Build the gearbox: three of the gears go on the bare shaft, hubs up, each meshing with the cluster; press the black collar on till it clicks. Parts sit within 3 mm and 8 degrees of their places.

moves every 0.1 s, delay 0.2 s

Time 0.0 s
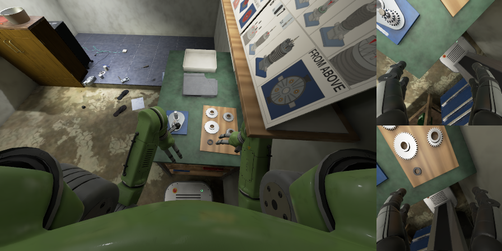C560 R554647302501599510586505449126t518426647i518574647m482574647r482426647e547618227 L475646303507600499562495422126t518574647i518426647m482426647r482574647e446613236

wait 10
R500502500 L500502500
R500508500e500508500 L500508500e500508500
R500516500e500516500 L500516500e500516500
R500522499e500522499 L500522499e500522499
R500525499e500525499 L500525499e500525499
R500524500e500524500 L500524500e500524500
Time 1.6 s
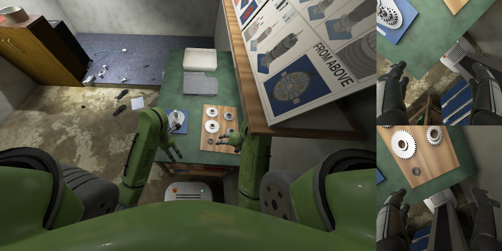C560 R554648302501599510586504449126t518426647i518574647m482574647r482426647e547617227 L475648303507600499562495422126t518574647i518426647m482426647r482574647e446613236

R499522500e500522500 L500522500e500522500
R499520499e500521500 L499520500e500521500
R500521499e500521500 L499520500e500521500
R500521500e500521500 L500520500e500521500
R500519500e500519500 L500519499e500519500
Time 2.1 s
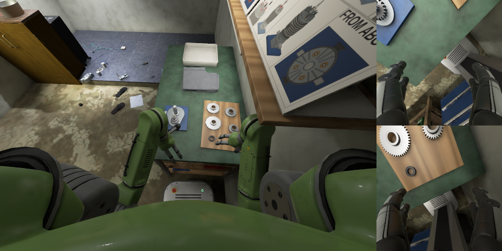C560 R554648302501599510586504449126t518426647i518574647m482574647r482426647e547619227 L475648303507600499562495422126t518574647i518426647m482426647r482574647e446614236

R500513500e500515501 L500513499e500515500
Le500507500
L500501500
hold
hold
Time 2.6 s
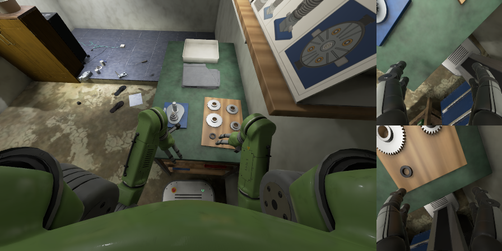C560 R554648302501599510586505449126t518426647i518574647m482574647r482426647e547619227 L475648303507600499562495422126t518574647i518426647m482426647r482574647e446614236

hold
R502499508503499499500t500503500i500498500m500498500r500502500
R504499518506499499500t500508500i500492500m500492500r500508500
R506499525508498498500t500512500i500488500m500488500r500512500
R508498530508497498500t500510500i500489500m500489500r500511500
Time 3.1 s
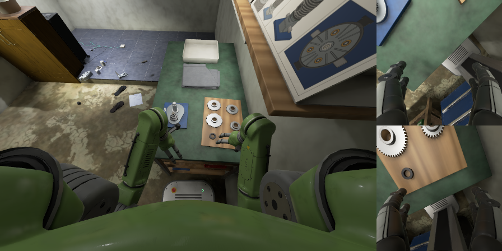C560 R555648307502599514586506450124t518430647i518570647m482570647r482430647e547621230 L475648303507600499562495422126t518574647i518426647m482426647r482574647e446614237

R509498532508496498500t500508500i500489500m500489500r500511500
R509498532507496497500t500506500i500489500m500489500r500511500
R510499531506496497500t500505500i500489500m500489500r500511500
R511499531505496498500t500505500i500489500m500489500r500511500e503509525
R512500531505496498500t500507499i500489496m500489496r500511496
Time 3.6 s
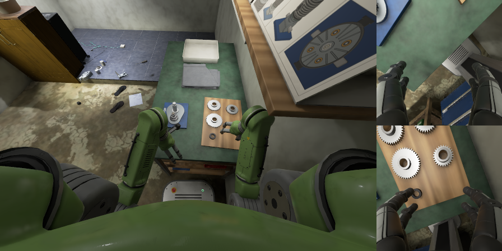C560 R560647324505596527590508457092t518444647i518552647m482552647r482448647e548627242 L475648303507600499562495422126t518574647i518426647m482426647r482574647e446614236

R512501531505495498500t500508500i500489492m500489492r500511492
R513501531504495498500t500509500i500488486m500488486r500512486
R513501530504495498500t500509496i500490487m500490487r500510487
R513502530504495498500t500509492i500496493m500496493r500504493
R513503530504495497500t500509489i500498496m500498496r500502496
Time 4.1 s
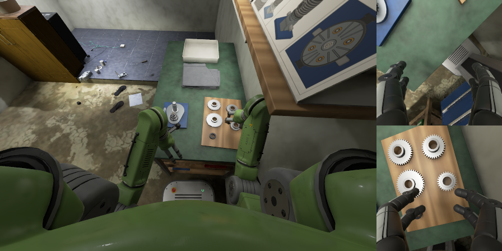C560 R567647343505594535594508466058t518458645i518532632m482532632r482468632e551629256 L475647303507600499562495422126t518574647i518426647m482426647r482574647e446614236

R513504530503496497500t500510489i500501500m500501500r500499500
R513505530502496498500t500512496i500490496m500490496r500510496
R512505530501496498500t500497502i500499500m500499500r500501500
R511506530500496498500t500498499
R511507530498497498500t500499495i500504501m500504501r500496501
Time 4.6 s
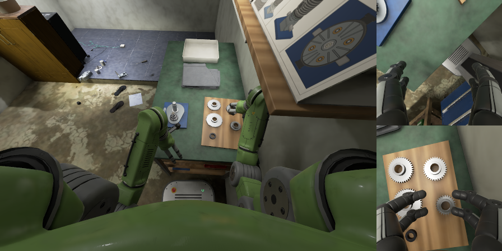C560 R574650359506593537596505474041t518470635i518527630m482527630r482473630e554628270 L475647303507600499562495422126t518574647i518426647m482426647r482574647e446614236

R510507529497497498500
R507506524497498498500
R504504516497499499500
R501502508
R500500502500500499500
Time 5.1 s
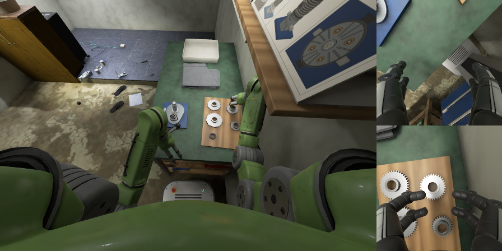C560 R579653373507595531598501478045t518469631i518531631m482531631r482469631e558623284 L475647302507600499562495422126t518574647i518426647m482426647r482574647e446614236

hold
hold
hold
hold
hold
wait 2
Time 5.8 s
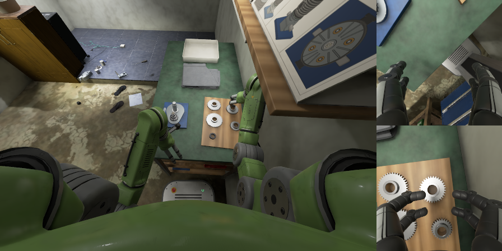C560 R579654374507595532597500478045t518469631i518531631m482531631r482469631e558623284 L475647302507600499562495422126t518574647i518426647m482426647r482574647e446614236

hold
hold
R499499498
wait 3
R500499499
hold
hold
R497499504499500500500t500499501
R493500509497500501500t500505499i500490497m500490497r500510497
R491504512495500501500t500501500i500498500m500498500r500502500
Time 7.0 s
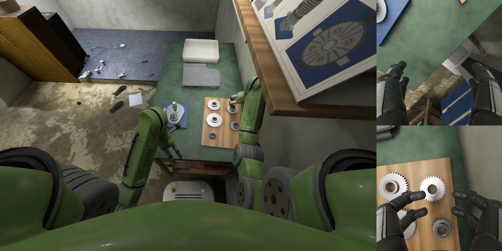C560 R578654374507595531597500478045t518469631i518531631m482531631r482469631e557623285 L475647302507600499562495422126t518574647i518426647m482426647r482574647e446614236

R492509512494499502500t500505498i500492498m500492498r500508498
R494514508493499502500t500500501i500503501m500503501r500497501
R497519503493500502500
R499520501495500501500
R500519500496500501500t500499500i500502501m500502501r500498501
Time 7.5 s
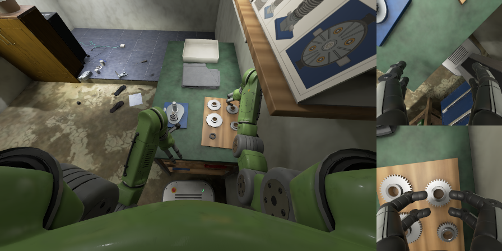C560 R575659379504598520598500478037t518473630i518525629m482525629r482474629e558618294 L475647302507600499562495422126t518574647i518426647m482426647r482574647e446614236

R499519499
R500518499
R500513499
R500508499
hold
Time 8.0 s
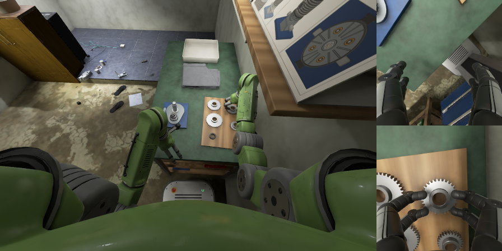C560 R575670379503599515598501478041t518471631i518529631m482529631r482471631e558620295 L475647302507600499562495422126t518574647i518426647m482426647r482574647e446614236

hold
Rt500504500i500497500m500497500r500503500
R499500499t500506500i500495500m500495500r500505500
Ri500495500r500505500
R499500499i500495500m500495500r500505500
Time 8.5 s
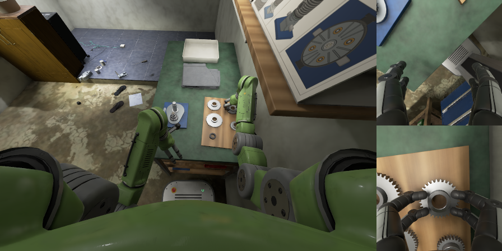C560 R575671379503599515598500478036t518475631i518526631m482526630r482474630e558620295 L475647302507600499562495422126t518574647i518426647m482426647r482574647e446614236

Rt500502500i500495500m500495500r500505500
Ri500499500r500505501
Rt500502499i500500499m500495500r500499500
Rt500499499i500499499m500500501r500501500
Rt500503498i500491497m500493497r500507497
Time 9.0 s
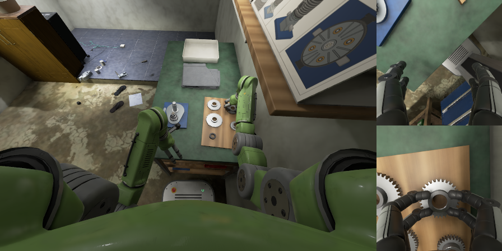C560 R574671379503599515598500478029t518478630i518523630m482520630r482480630e558620295 L475647302507600499562495422126t518574647i518426647m482426647r482574647e446614236

Rt500508496i500484493m500486493r500515493
Rt500512494i500479489m500481489r500519489
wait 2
R499490499r500519490
R499479499501499499500
R499470500508498497500t500511494i500481491m500483491r500517491
R496464498513498496500t500513493i500480489m500482490r500519489
R490457497513496496500
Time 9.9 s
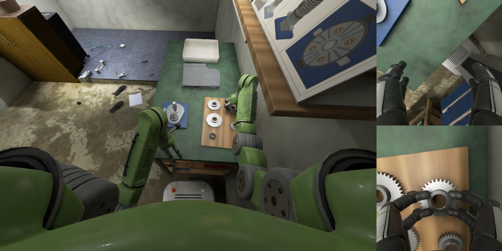C560 R574666379504598518598500479029t519478631i518522630m482520630r482480630e557620292 L475647302506600499562495422126t518574647i518426647m482426647r482574647e446614235

R483452498510494497500
R473458500506493499500
R464469501502492500500
R455482502497492500500
R450491502494492501500
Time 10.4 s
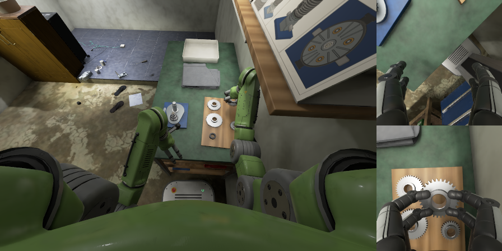C560 R565645379505593536599499489028t519478631i518522630m482519630r482480630e553620288 L475647302507600499562495422126t518574647i518426647m482426647r482574647e446614236

R453495501490493502500
R462497500487495501500
R475497501489498501500
R485497501493499501500
R494498499
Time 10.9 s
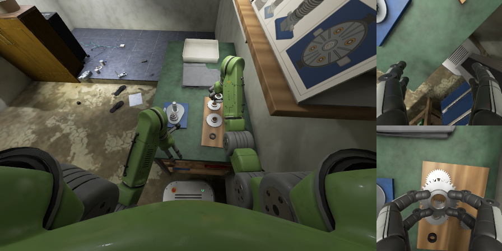C560 R541642380500598519600499501028t519478631i518522630m482519630r482480630e545610297 L475647302507600499562495422126t518574647i518426647m482426647r482574647e446614236

Re500503505
R500498498500500501500
hold
hold
B500506500
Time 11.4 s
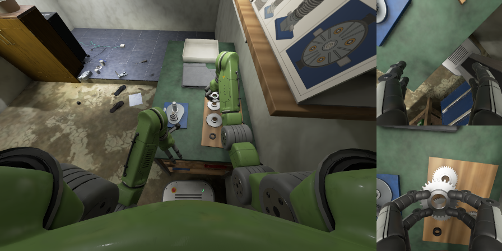C560 R539642380499599516600501502028t519478631i518522630m482519630r482480630e544610299 L475647302507600499562495422126t518574647i518426647m482426647r482574647e446614236

B499517500
B498530500
R494496498500500499500 B497540500
B497549500
B497555500
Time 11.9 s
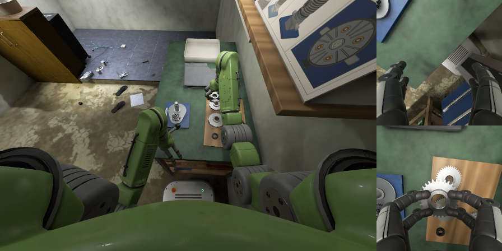C560 R538642380499599516600501502028t519478631i518522630m482519630r482480630e542609299 L474647302506600499562496422126t518574647i518426647m482426647r482574647e444614235

B496558500
Rt499513491m501483491r501519489 B496559500
B497557500
R501498499 B497552500
B497545500
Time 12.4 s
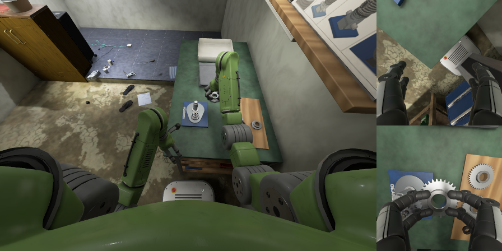C560 R539642380499599516600500502029t519477631i518522630m482519630r482480630e545609299 L475647302507600499562495422126t518574647i518426647m482426647r482574647e446614236

B497537500
B498526500
B499514500
hold
hold
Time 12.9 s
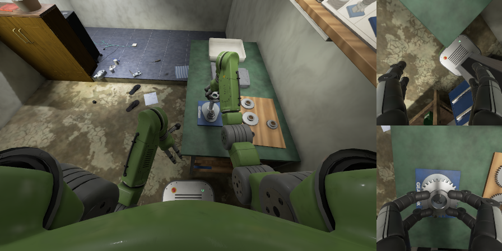C560 R540642380500599516600500502029t518477631i518523631m482519631r482480630e546609299 L476647302507600499562495422126t518574647i518426647m482426647r482574647e447614236

hold
hold
hold
hold
hold
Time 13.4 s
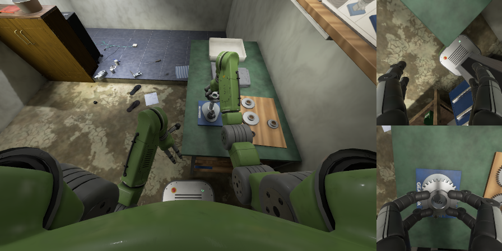C560 R539642380499599516600501502029t518477631i518523631m482519631r482481630e544609299 L475647302506600499562495422126t518574647i518426647m482426647r482574647e445614235

hold
hold
hold
hold
hold
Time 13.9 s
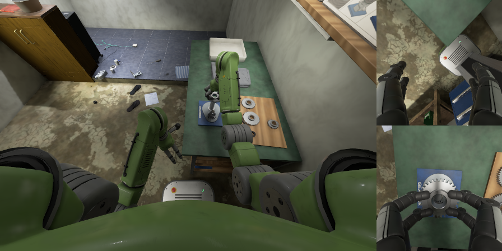C560 R539642380499599516600501502029t518477631i518523631m482519631r482481630e544609299 L475647302507600499562495422126t518574647i518426647m482426647r482574647e446614236

R498501496500499500500
R497505494
R498510494499498501500
R499513496498498501500
R500512498
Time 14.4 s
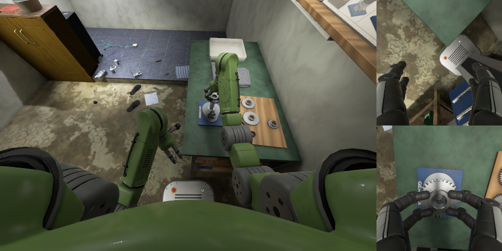C560 R538645379498599515600501504029t518477631i518523631m482519631r482481630e545611298 L475647302507600499562495422126t518574647i518426647m482426647r482574647e446614236

R500510499
R500510499
R500510498
R499510498
R500511499
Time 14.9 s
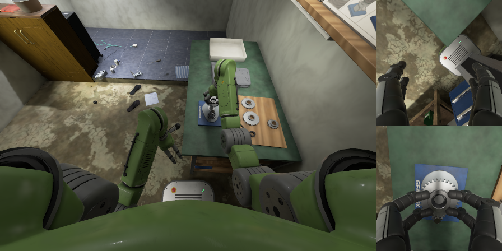C560 R538652378498599514600501504029t518477631i518523631m482519631r482481630e545614297 L475647302507600499562495422126t518574647i518426647m482426647r482574647e446614236

R500513499
R500514498
R499513498
R499513498r501518490
R499510498
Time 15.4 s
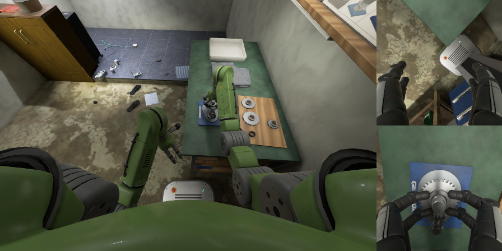C560 R538660378498599514600501504029t518477631i518523631m482519631r482481630e545618295 L475647302507600499562495422126t518574647i518426647m482426647r482574647e446614236

R500508498
R499506498
R499505499
hold
R500499498
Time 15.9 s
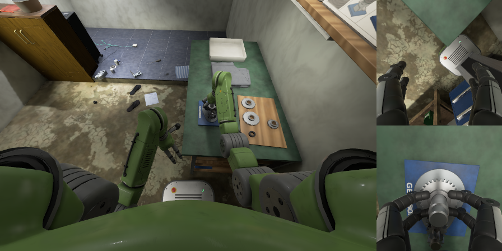C560 R538665378498599514600501504029t518477631i518523631m482519631r482481630e545620294 L475647302507600499562495422126t518574647i518426647m482426647r482574647e446614236

hold
hold
R499500499t500511494i500484492m500487493r500514493
R499499499t500504498i500494498m500495498r500505498
Rt500499500i500500501m500501500r500499500
R500497499t500498500i500501500
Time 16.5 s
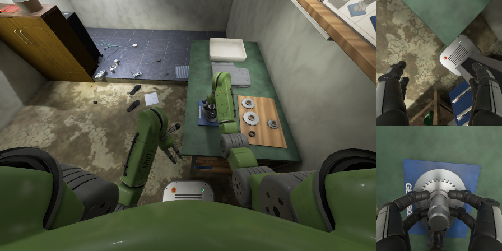C560 R538666379498599514600501504029t518477631i518523631m482519631r482481630e545620295 L475647302507600499562495422126t518574647i518426647m482426647r482574647e446614236

R500489499t500497500i500502500m500502500r500497500
R500481499t500497500i500503500m500503500r500497500
R500470498t500495500i500506500m500508500r500493500
R501463499t500494500i500507500m500510500r500491500
R507466501503500500500r500492500
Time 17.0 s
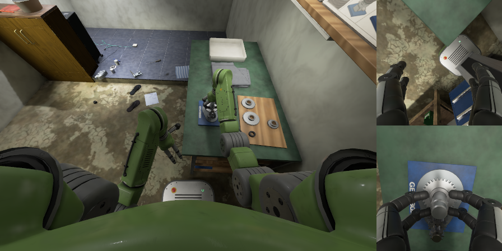C560 R538656378498599514600501504039t518472631i518527631m482525631r482476631e545617295 L475647302507600499562495422126t518574647i518426647m482426647r482574647e446614236

R516473502505502500500t500498500
R532481504508504500500
R545487507510506500500
R551493509510508500500
R553499509508509499500
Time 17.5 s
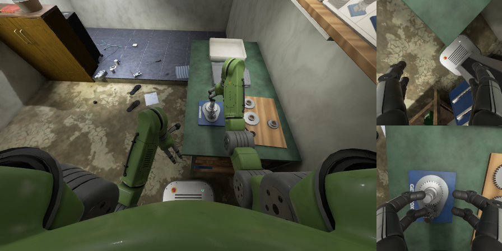C560 R554644382499596528600502497046t518469631i518531631m482531631r482469631e550615294 L475647302507600499562495422126t518574647i518426647m482426647r482574647e446614236

R551508509507509499500
R548514509506509499500
R547513508505510498500
R549509508505510498500
R551508509504509498500
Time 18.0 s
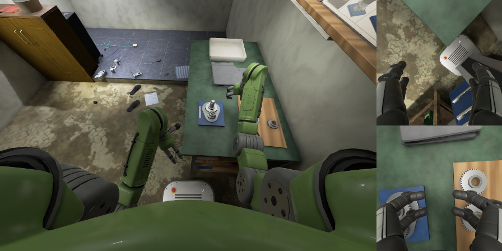C560 R579649387506593537598501482046t518469631i518531631m482531631r482469631e559618294 L475647302507600499562495422126t518574647i518426647m482426647r482574647e446614236

R551509510502509499500
R545515509499508500500
R535521507497506500500
R521522504497504500500
R508518501497502500500
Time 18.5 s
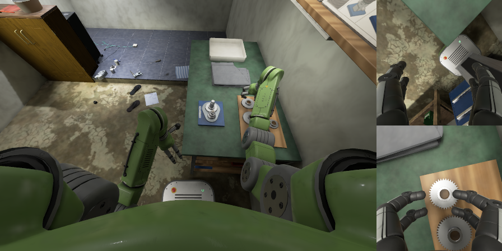C560 R605658392512593535594501466046t518469631i518531631m482531631r482469631e569614299 L475647302507600499562495422126t518574647i518426647m482426647r482574647e446614236

R501509499
hold
hold
R499499499
hold
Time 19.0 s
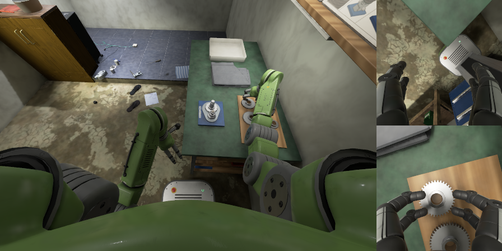C560 R607662392512594533594500465046t518469631i518531631m482531631r482469631e571614301 L475647302507600499562495422126t518574647i518426647m482426647r482574647e446614236

hold
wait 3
R496501499497500501500t500501500i500498500m500497500r500502500
R493505500494500502500t500500501i500498499m500497499r500503499
R495510501491500504500t500505499i500491497m500490497r500510497
R498514500489500505500t500502500i500498500m500499500r500501500
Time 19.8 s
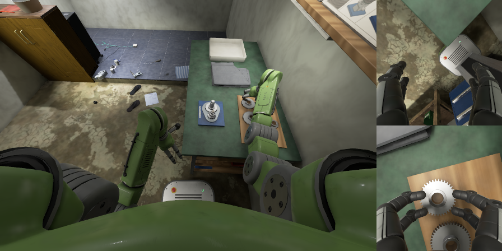C560 R605663392511595528594500465045t518469631i518530631m482529631r482470630e571612303 L475647302507600499562495422126t518574647i518426647m482426647r482574647e446614236

R499514500492500503500
R499513499495500501500
R499509498
R499505499
R499503499
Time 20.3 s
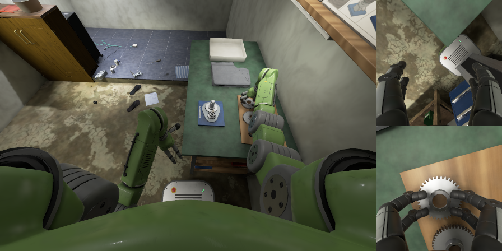C560 R604671392506599516594500465040t518472631i518528631m482528631r482472630e573604310 L475647302506600499562495422126t518574647i518426647m482426647r482574647e446614236

hold
hold
Rt500502500i500497500m500498501r500502501
R499501498t500504500i500495500m500495501r500504501
Rt500504500i500495500
Rt500504500i500495500m500495500r500505500
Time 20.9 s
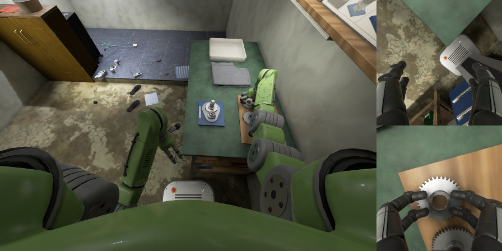C560 R605671392506599516594500465038t518472631i518527631m482527630r482473630e573604310 L475647302507600499562495422126t518574647i518426647m482426647r482574647e446614236

Ri500495500m500495500r500505500
Rt500502500i500499500m500495500r500505500
Rt500503499m500495500r500505500
Rt500503499m500500501r500500501
Rt500499500i500499500m500499500
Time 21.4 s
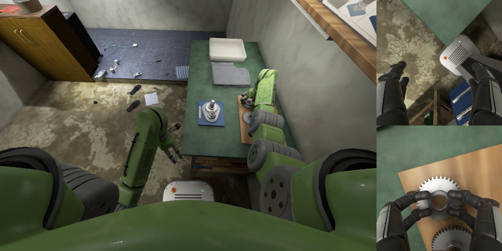C560 R605671392506599516594500465028t518478631i518522631m482521631r482479631e573604310 L475647302507600499562495422126t518574647i518426647m482426647r482574647e446614236

Rt500504498i500491497m500492497r500507497
Rt500508495i500484492m500484492r500515492
Rt500512493i500479488m500479489r500520489
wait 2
R499492498
R498481498501500500500
R495466499507498497500
R487456496512496494500
R475456492512494494500
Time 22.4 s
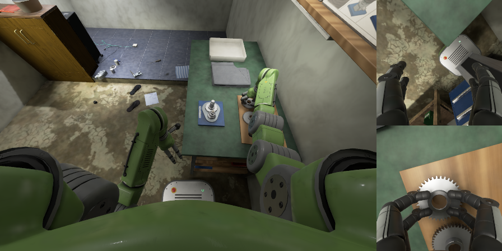C561 R603665391507598519594500467027t518478631i518522631m482521631r482479631e571607306 L475647302506600499562495422126t518574647i518426647m482426647r482574647e445614235

R464461491509493496500
R456473491506491498500
R451482491503489499500
R450487490501489499500
R451486490501490500500
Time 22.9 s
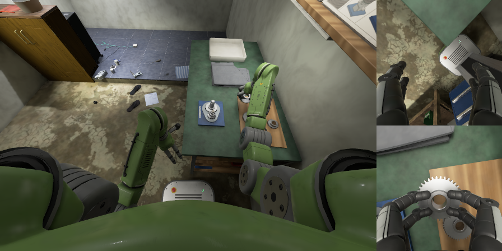C560 R587650388510593535598498479027t518478631i518522631m482521631r482479631e561617295 L475647302506600499562495422126t518574647i518426647m482426647r482574647e446614236

R452484490500490501500
R453483490498489501500
R451488490496490501500
R448494490494491502500
R450497491490492502500
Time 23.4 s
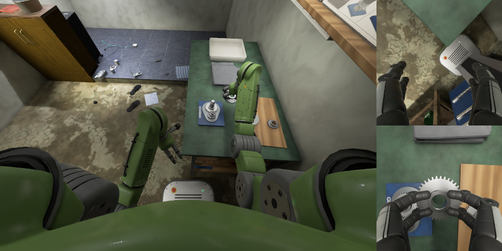C560 R561644383503594535600498498027t518478631i518522631m482521631r482479631e552617292 L475647302506600499562495422126t518574647i518426647m482426647r482574647e446614236

R457498492488493502500
R469500495490495501500
R481501496494498501500
R491499497
hold
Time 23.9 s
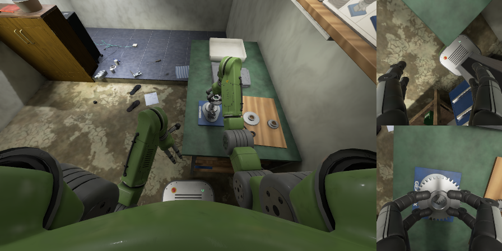C560 R539646379497599517600501510027t518478631i518522631m482521631r482479631e545611296 L475647302507600499562495422126t518574647i518426647m482426647r482574647e446614235

hold
hold
hold
hold
hold
R500503499499499499500
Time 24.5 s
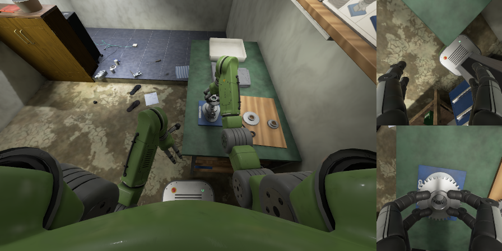C560 R538645379497599517600502510027t518478631i518522631m482521631r482479631e545611296 L475647302507600499562495422126t518574647i518426647m482426647r482574647e446614236

R500508500
R500510499
R500510499
R500510499
R500510498500500500500i500480490r500521488
